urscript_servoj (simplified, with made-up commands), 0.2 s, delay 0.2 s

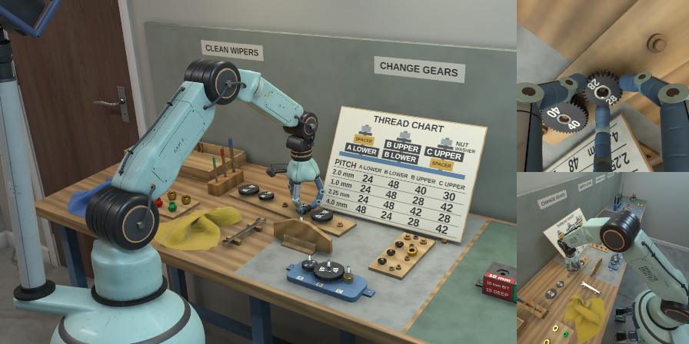R joints 28 42 81 4 51 -21, 506 -274 35, 0 0 -100, 99 -16 0, 38, tips 0 -28 146, 24 14 146, -22 12 145. Torso joints 287. Base. Camera -1067 -644 863, 87 28 -40, 27 -96 -7
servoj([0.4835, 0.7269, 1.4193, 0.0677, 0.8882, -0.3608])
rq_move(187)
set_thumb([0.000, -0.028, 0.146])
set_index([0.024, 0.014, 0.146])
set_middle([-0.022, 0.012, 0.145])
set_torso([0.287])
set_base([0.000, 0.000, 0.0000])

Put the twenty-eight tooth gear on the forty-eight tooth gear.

servoj([0.4959, 0.6597, 1.4123, 0.0715, 0.9682, -0.4060])
rq_move(213)
set_thumb([0.000, -0.011, 0.140])
set_index([0.004, 0.002, 0.137])
set_middle([-0.003, 0.002, 0.136])
